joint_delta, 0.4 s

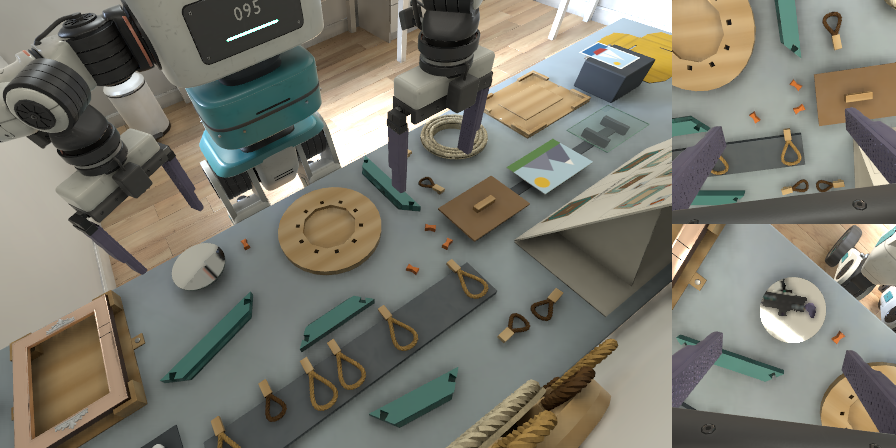R joints 93 76 -78 133 -79 100 -151, 316 -295 975, 0 0 -100, -49 87 0, 128. L joints 102 29 -88 89 -81 97 -119, 492 122 1011, 2 0 -100, 1 100 0, 128. Torso joints 343. Base. Camera 784 -198 1420, -55 25 -79, 54 84 -11

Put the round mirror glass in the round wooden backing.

R369545426560340376505500 L480422488327451472395500 B500500500
